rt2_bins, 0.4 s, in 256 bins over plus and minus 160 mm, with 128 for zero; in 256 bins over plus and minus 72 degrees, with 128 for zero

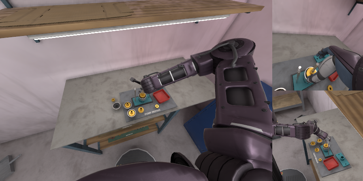R 500 -99 1067, 20 27 -94, 80 -60 0, 67, tips 13 -1 105, 20 79 106, 5 79 106, -8 34 56, -18 33 50. Base. Head -7 52. Camera 126 -12 1521, 62 -7 -78, -12 -99 0

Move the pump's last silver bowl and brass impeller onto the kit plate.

0 130 126 68 128 128 128 42 128 128 128 128 128 128 128 128 128 128 128 128 128 128 128 128 128 128 128 128
